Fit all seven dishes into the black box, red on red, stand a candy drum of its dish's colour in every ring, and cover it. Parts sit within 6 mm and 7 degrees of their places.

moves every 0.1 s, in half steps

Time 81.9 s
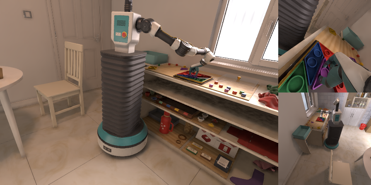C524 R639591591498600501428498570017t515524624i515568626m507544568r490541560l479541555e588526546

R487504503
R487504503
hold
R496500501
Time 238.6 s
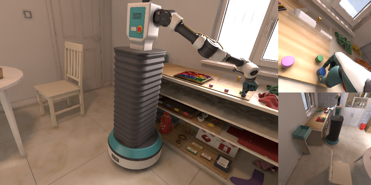C524 R706593497501600501583498555015t516525625i515566626m506544574r490540566l479539560e611517487

Rt500508498i501492497m500500497r500500497l501500497
R494492502t500509498m500500497
R496474501m500500497r500500497l501500497
R494454505m500500497r500500497
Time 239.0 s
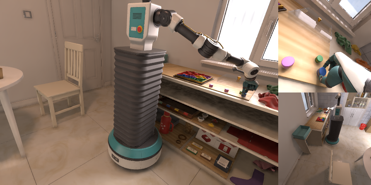C524 R706591497501600501583498555014t515526624i515566625m506544570r490540562l479539556e610516486

R487436526m500500497r500500497l500500498
R474434554502496499500
R461448588502494499500m500500497r500501498l500501498
R448470611500492500500
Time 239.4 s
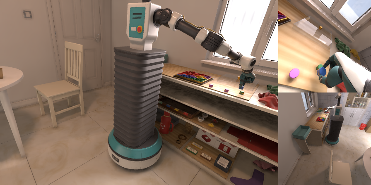C524 R702581506502600501582498557014t515526624i515566625m507544567r490540560l479539554e608507474

R440488620500490500500
R436494621500490500500m500501498r499501498l500501499
R430498618501490502500
R427496613501490502500
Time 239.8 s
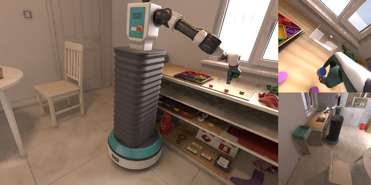C524 R689580532502600501578498563015t515526624i515566625m507545564r490541558l478541552e605510473

R420496611501490502500
R414496607500490500500
R412498601502490499500
R407498598502488499500
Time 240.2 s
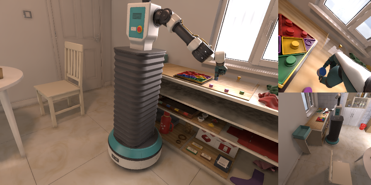C524 R673580552502600501573498568015t515526624i515566625m507545564r490541558l478541552e599523477

R402498592500488500500
R398496587500490500500
R394498582501490502500
R392498579501490502500
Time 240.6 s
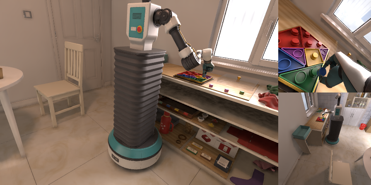C524 R653580568502600502568498573015t515526624i515566625m507545564r490541558l478541552e588539486

R388500575498490501500
R387500570500490500500
R400506557500490500500
R419512542
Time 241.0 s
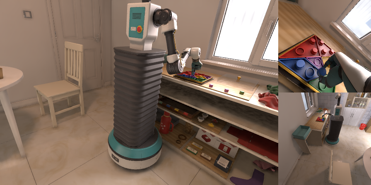C524 R635581580502600502564497577015t515526624i515566625m507545564r490541558l478541552e568555503

R449518526498496501500
R473522514
R489518506
R497510503
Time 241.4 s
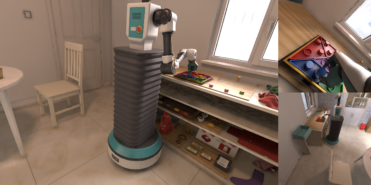C524 R628585583502600501563498578015t515526624i515566625m507545564r490541558l478541552e559558509

R498502501
hold
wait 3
R501500502
hold
